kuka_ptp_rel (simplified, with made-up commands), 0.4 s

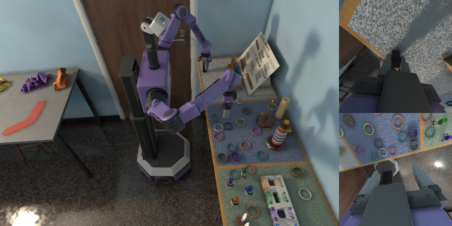R joints 147 55 55 105 -18 -119 82, 450 -270 314, 0 0 -100, 0 -100 0, 94. L joints 154 29 -19 121 -27 -33 49, 386 410 45, 0 0 -100, 63 -77 0, 25. Torso joints 708. Base. Camera 267 -1084 1263, -10 64 -77, 100 5 -9

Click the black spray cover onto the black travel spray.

R: PTP_REL {A1 0.13, A2 0.19, A3 -0.03, A4 0.16, A5 0.00, A6 -0.06, A7 0.05}
L: PTP_REL {A1 2.22, A2 -0.36, A3 0.02, A4 0.30, A5 1.25, A6 -2.47, A7 -0.09}
L: GRIP(0.4)
